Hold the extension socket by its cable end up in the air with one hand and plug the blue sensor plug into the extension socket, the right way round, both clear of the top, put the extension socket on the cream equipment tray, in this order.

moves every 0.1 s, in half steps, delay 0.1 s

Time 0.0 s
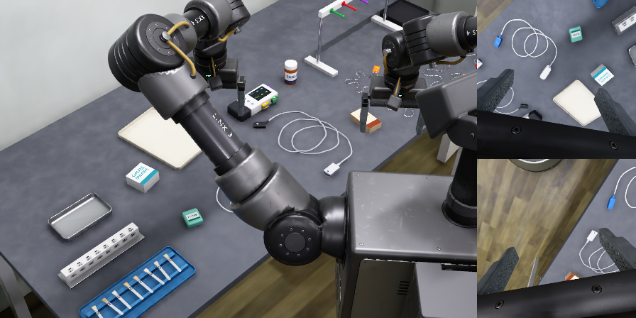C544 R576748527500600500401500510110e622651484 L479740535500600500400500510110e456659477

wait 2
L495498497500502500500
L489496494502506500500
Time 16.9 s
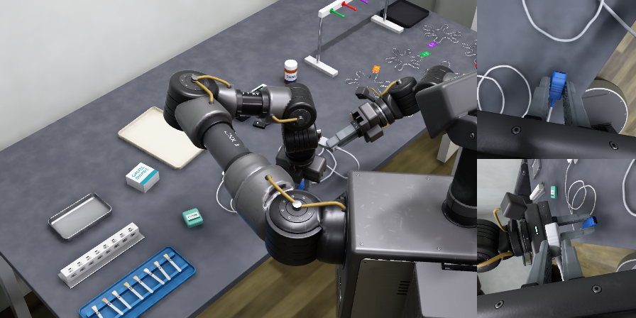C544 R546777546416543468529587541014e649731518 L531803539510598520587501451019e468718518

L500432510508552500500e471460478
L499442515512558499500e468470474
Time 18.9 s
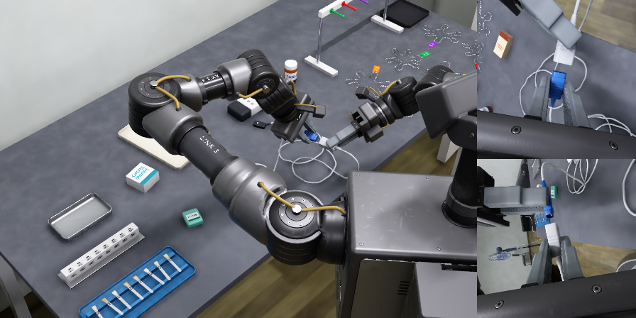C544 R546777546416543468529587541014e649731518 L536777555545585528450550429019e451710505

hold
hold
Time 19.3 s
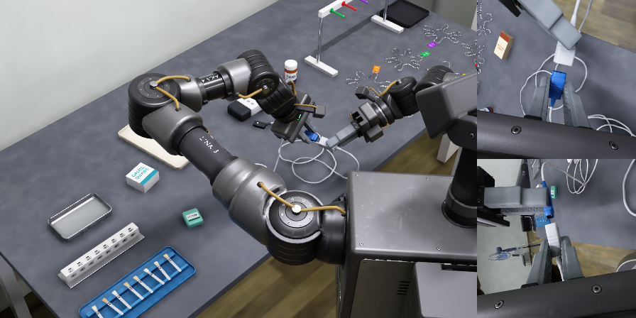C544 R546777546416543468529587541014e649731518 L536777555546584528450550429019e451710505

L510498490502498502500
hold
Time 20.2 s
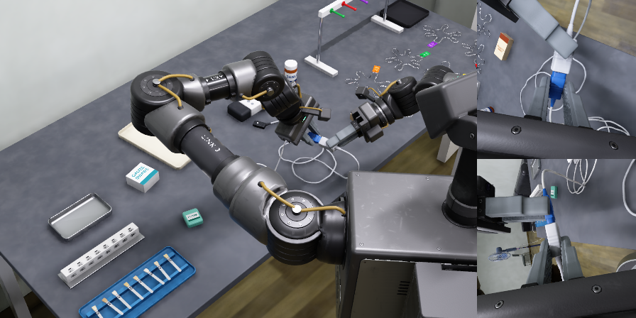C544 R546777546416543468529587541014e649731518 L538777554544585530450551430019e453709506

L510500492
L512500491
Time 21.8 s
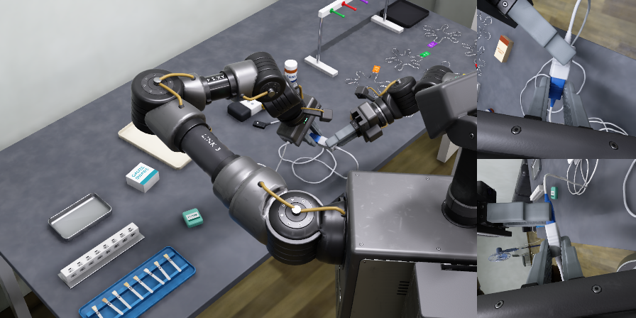C544 R545777546416543468529587541014e649731518 L539777553544585530450551430019e453708507

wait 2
L498500500
R503500497500500498540 L502500498
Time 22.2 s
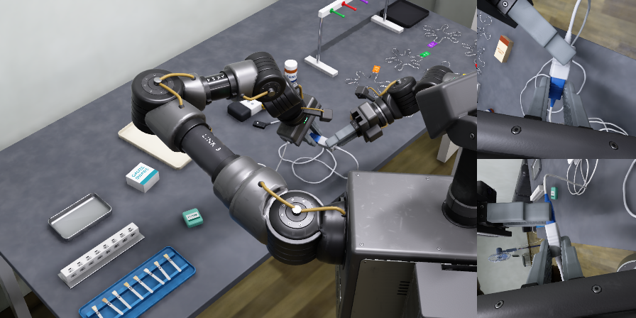C544 R545777546415543468529587541014e649732518 L539777553544585530450551430019e453708507

R503500497500500498540
R503500497500500500540
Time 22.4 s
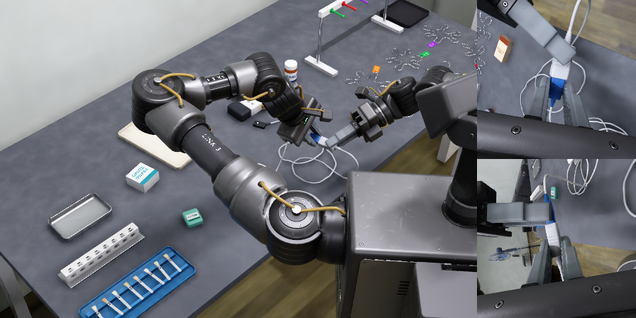C544 R546777546416543468529587541014e649731518 L539777553544585530450551430019e453708507

R502500500500498500540
R500500500500498500532
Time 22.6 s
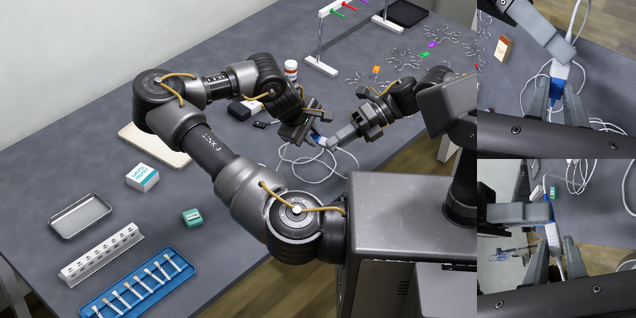C544 R546777546416544468529586541028e650731518 L539777553544585530450551430019e453708507

hold
hold
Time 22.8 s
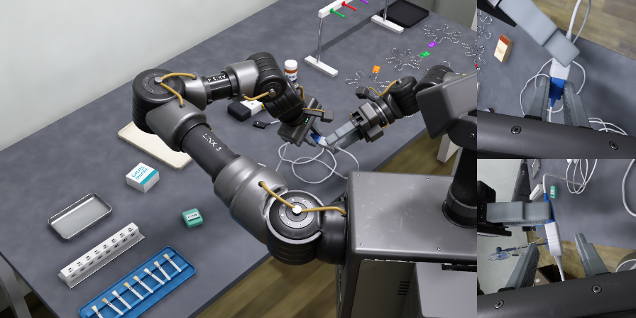C544 R546777546416543468529587541054e649731518 L539777553544585530450551430019e453708507

hold
R504498501
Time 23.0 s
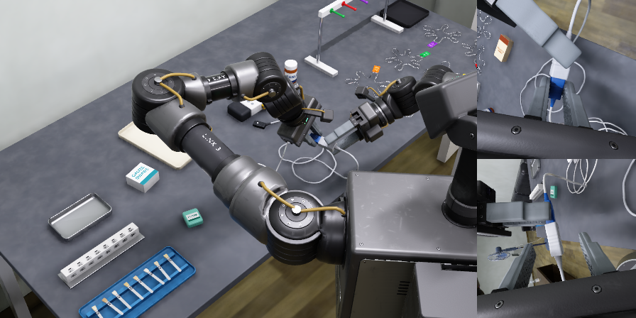C544 R546777546416544468529586541060e649731518 L539777553544585530450551430019e453708507

R524486507
R548472514 L498498500
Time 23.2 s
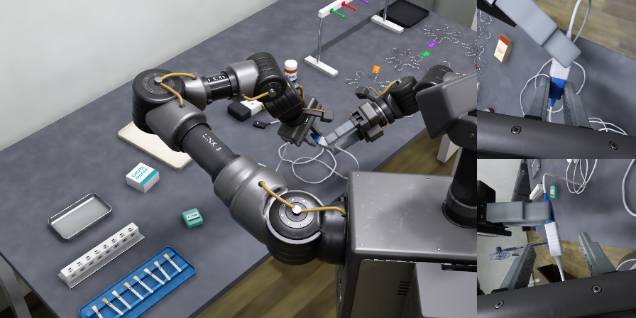C544 R546777546416544468529586541060e649731518 L539777553544585530450551430019e453708507

R570456519 L481498508498498500500
R578448518 L461496517496492499500
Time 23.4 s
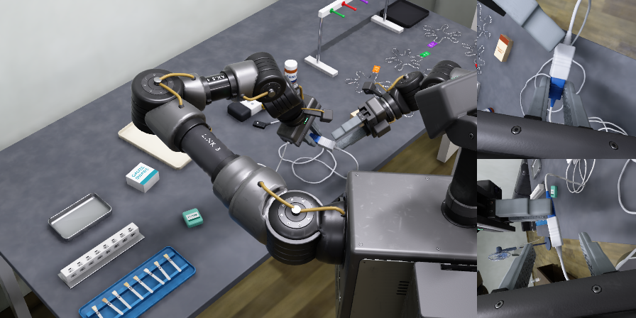C544 R552774547416544468529586541060e652729518 L539777553544585530450551430019e453708507

R572446511 L442498523487476497500
R554452502 L432500525481460496500
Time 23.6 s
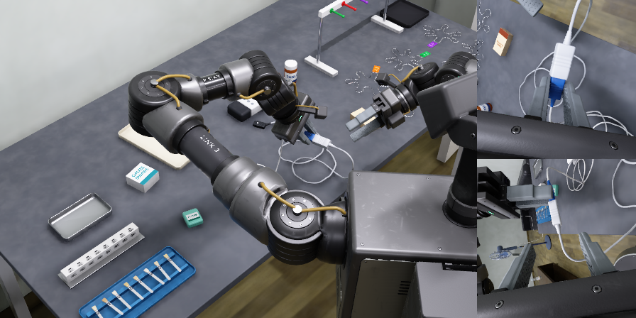C544 R560768549416544468529586541060e658726518 L534776555543585530453550427019e451709505

R533468499 L424502529477450497500
L423502531474448495500
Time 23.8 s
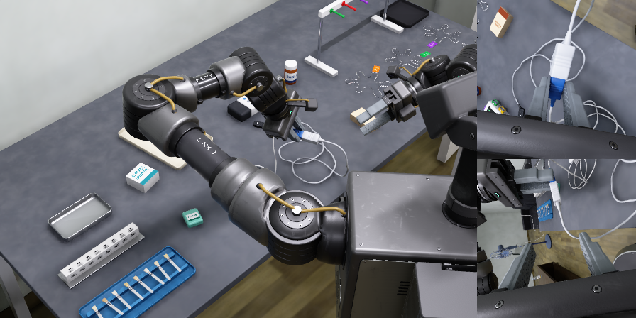C544 R565764549416544468529586541060e664723517 L527777558540587530466544417019e449709503

L419504534474446495500
L414506535476446495500
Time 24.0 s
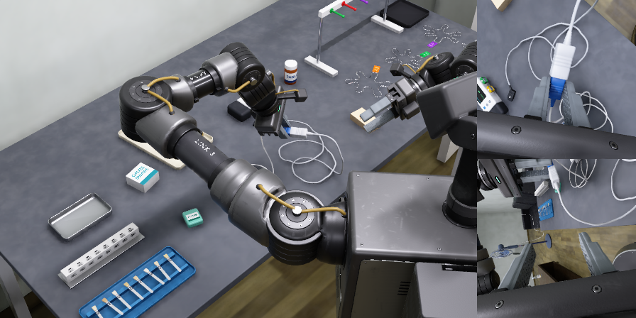C544 R566763549416544468529586541060e665721517 L519777561536589529482537409019e448709502

L411510534479446496500e494492491
L411510534479444498500e497494497
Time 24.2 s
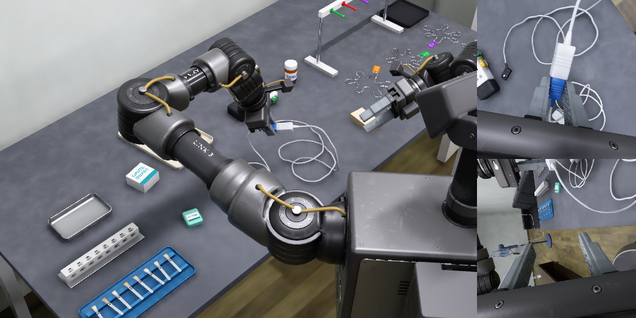C544 R565763549416544468529586541060e665721517 L510778564532590528501529404019e447709501

L414510535481444498500
L412514536481444498500
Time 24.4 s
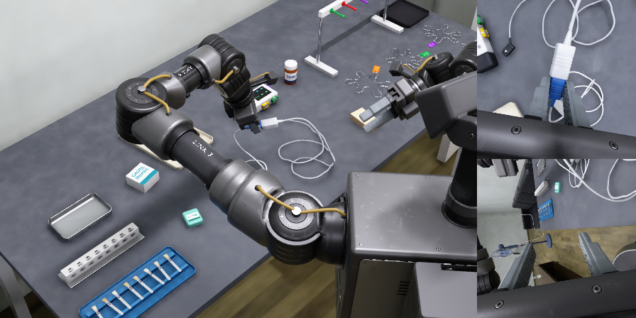C544 R565763549416544468529586541060e665722517 L501779568528592527520522404019e446708500

L412518536483444498500
L412520536483442498500
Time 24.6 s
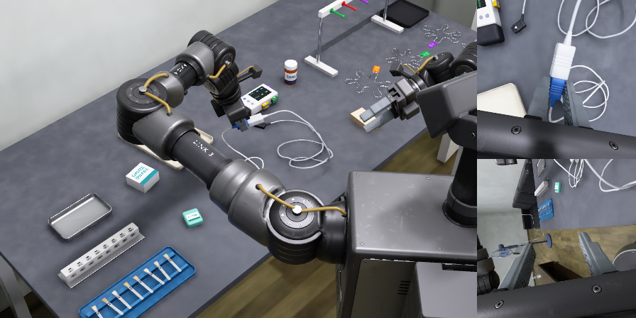C544 R566763549416544468529586541060e665721517 L492780571524594526538515409019e446709500

L413520533485442499500
L415522533485442499500
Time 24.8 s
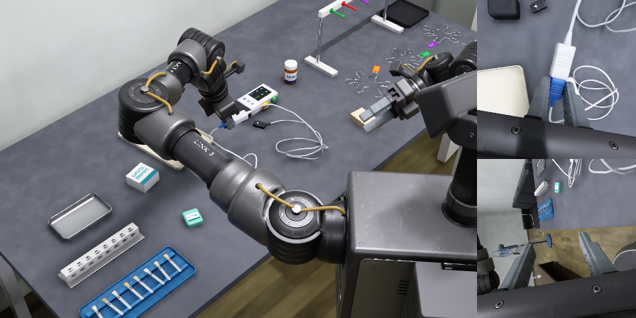C544 R565763549416544468529586541060e665721517 L484782575520595524556509417019e447710501

L417524533488442501500
L419528532490442500500
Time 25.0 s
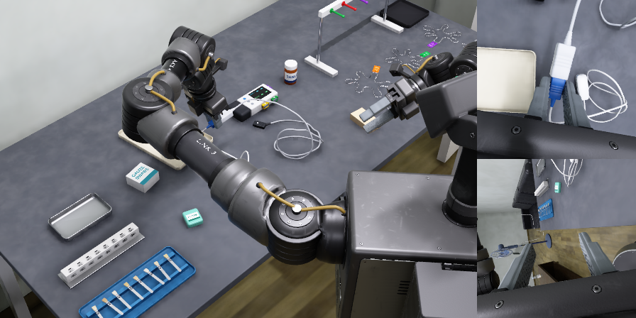C544 R565763549416544468529586541060e665721517 L475785578516596523571505430019e449711503

L425530531490442500500
L427532530492440500500
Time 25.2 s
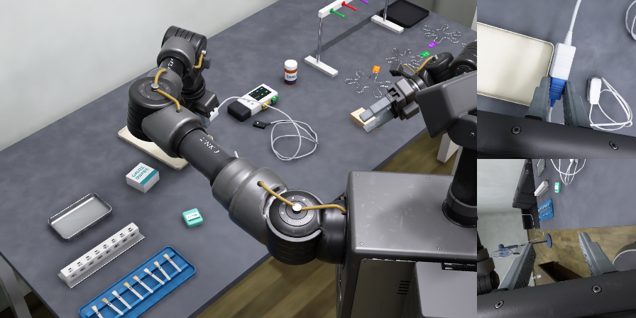C544 R565763549416544468529586541060e665721517 L467787581512597522584503445019e451712505

L434534527492440502500
L438534526494440501500
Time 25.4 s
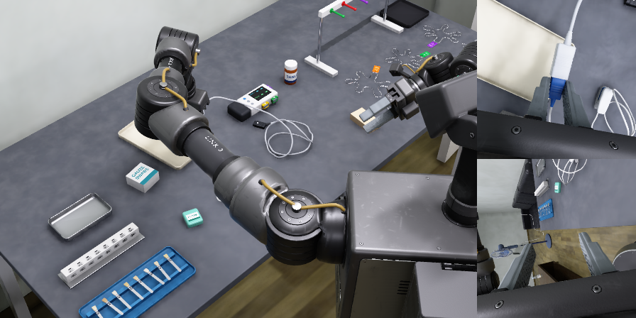C544 R565763549416544468529586541060e665721517 L460791584508597521593500464019e454714508

L444538523496442501500
L447542522496444501500
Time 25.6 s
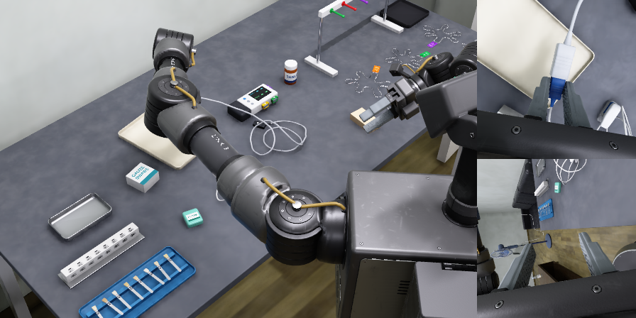C544 R565763549416544468529586541060e665721517 L452795587503598520599500489019e461717514

L455550518497458503500e576544547
L463554516498472502500e584556547
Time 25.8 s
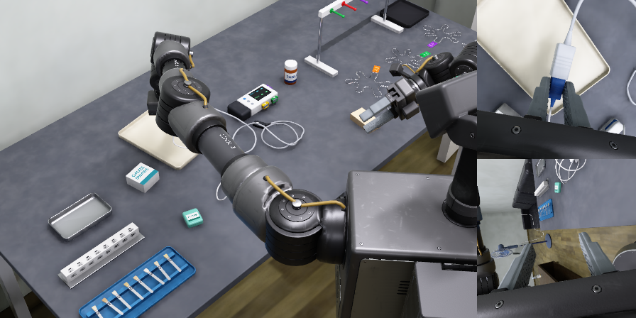C544 R565763549416544468529586541060e665721517 L448799588500598519600499503019e464719516

L470554515500486502500e564560529
L478552513502494502500e536554515
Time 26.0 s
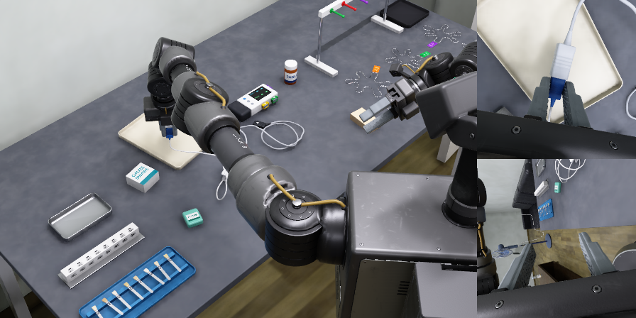C544 R565763549416544468529586541060e665722517 L445804590498598518599500511019e472725521

L487544507
L495532503
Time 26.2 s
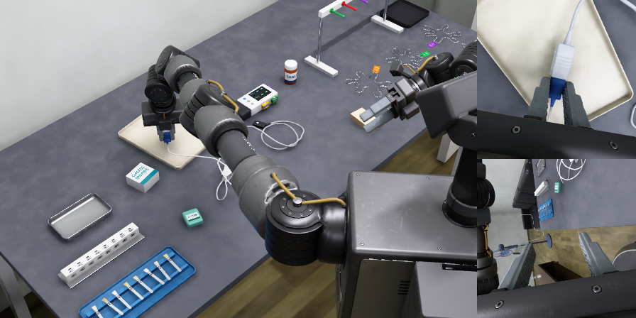C544 R566763549416543468529587541060e665722517 L443809591497598518599500512019e477730523

L500520502
L502514502
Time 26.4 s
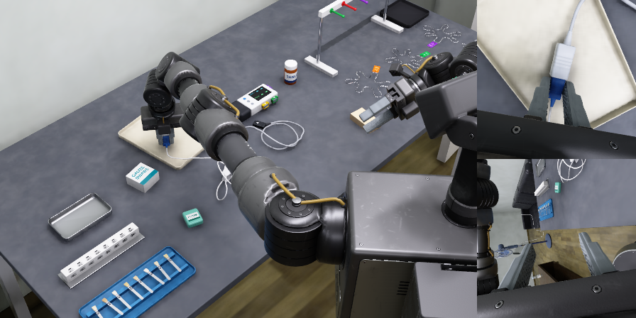C544 R565763549416544468529586541060e665722517 L443812591497598519599500512019e477733523

L502510500
hold
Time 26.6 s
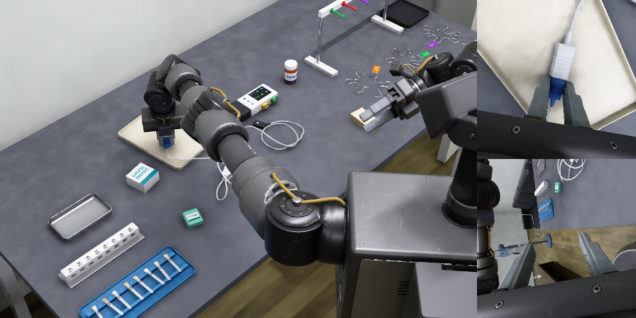C544 R565763549416544468529586541060e665722517 L443813591497598519599500512019e477734522

L500502500
L500500500
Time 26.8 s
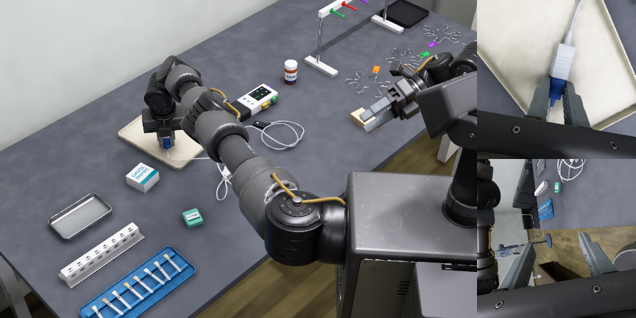C544 R565763549416544468529586541060e665722517 L443814591497598519599500512019e477735522

hold
L500500500500500500523
hold
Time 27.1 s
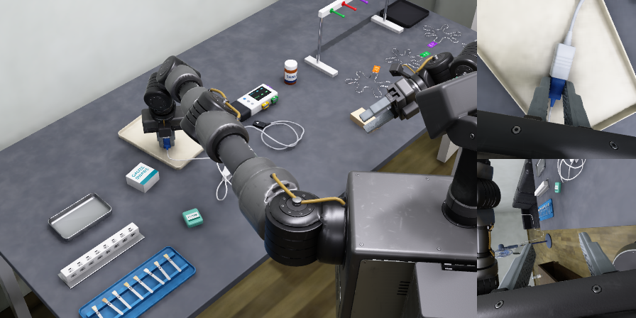C544 R565763549416544468529586541060e665722517 L443814591497598519599500512019e478735522

hold
hold
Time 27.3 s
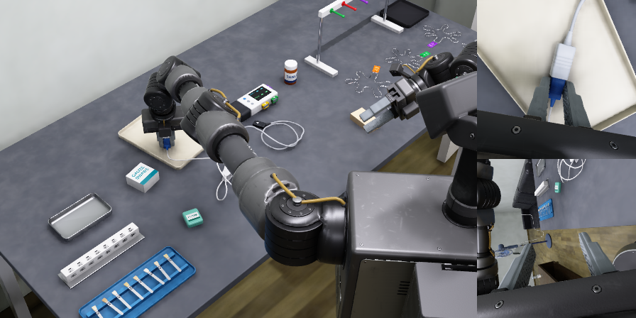C544 R565763549416544468529586541060e665722517 L443814591497598519599500512025e477735522

hold
hold
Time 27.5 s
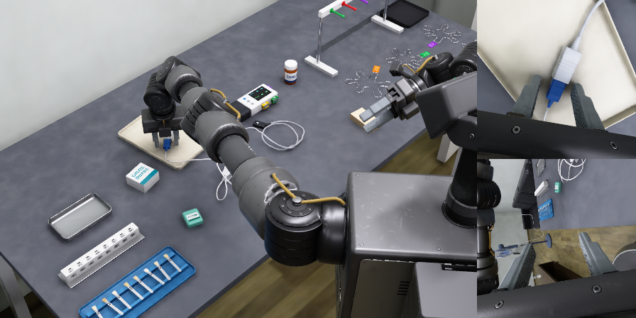C544 R565763549416544468529586541060e665722517 L443814591497598519599500512042e478735522

L502494500
L501472496
L502442491
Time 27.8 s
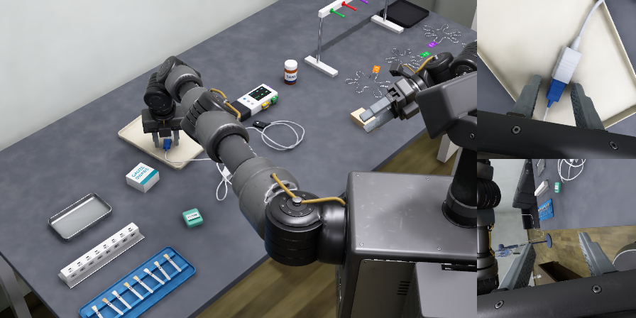C544 R565763549416544468529586541060e665722517 L443814591497598519599500512042e478735522

L501416487
L501404487e460424484
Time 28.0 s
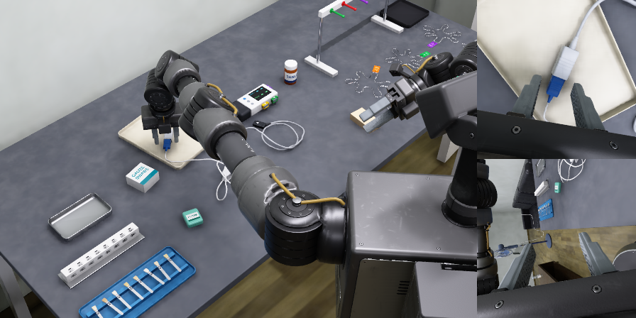C544 R565763549416544468529587541060e665722517 L443809591497598519599500512042e476730522

L502408489e467430483
L502424491e483446489
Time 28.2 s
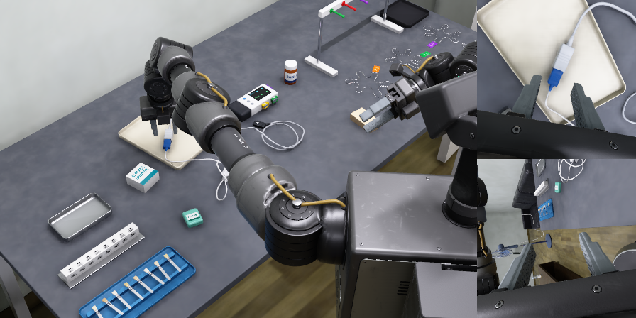C544 R565763549416543468529587541060e665722517 L443800590497598519599500512042e472723521

L501454496e497470497
Le502490500
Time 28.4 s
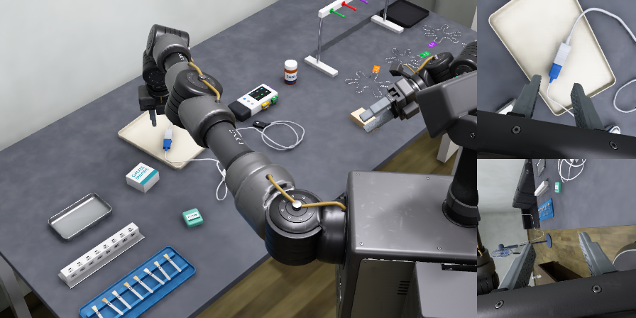C544 R565763549416544468529586541060e665721517 L443792589497598519599501512042e470717519

L500500498498500500500
L500500500
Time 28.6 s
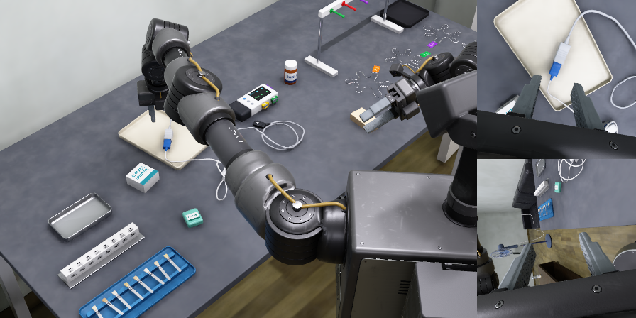C544 R565763549416543468529586541060e665722517 L443789589497598519599500512042e470716519

hold
hold
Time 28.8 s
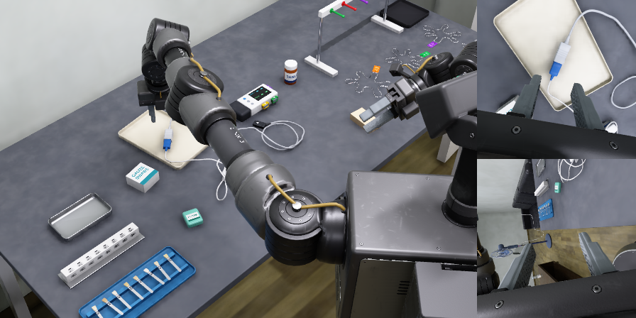C544 R565763549416544468529586541060e665721517 L443789589497598518599501512042e470716520

hold
hold
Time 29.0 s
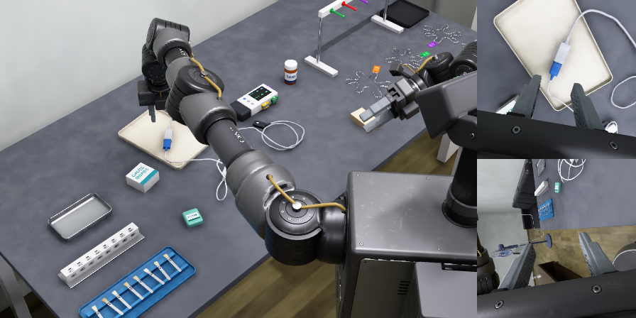C544 R565763549416544468529586541060e665721517 L443789589497598518599501512042e470716520

hold
hold
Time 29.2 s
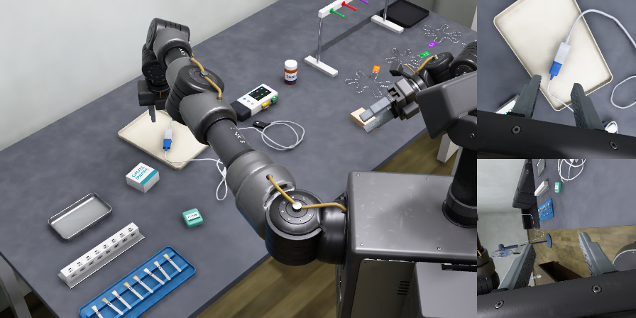C544 R565763549416544468529586541060e665721517 L443789589497598518599501512042e470716520

hold
hold
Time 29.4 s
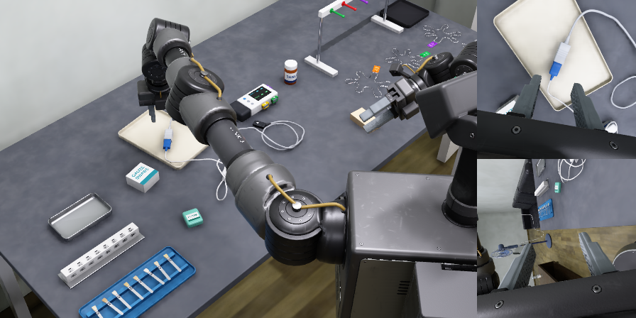C544 R565763549416544468529586541060e665721517 L443789589497598518599501512042e470716520

hold
hold
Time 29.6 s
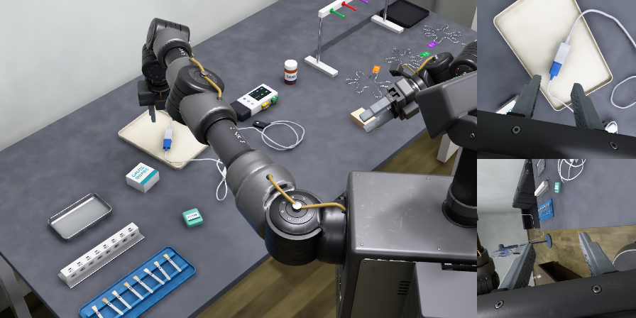C544 R565763549416544468529586541060e665721517 L443789589497598518599501512042e470716520

done
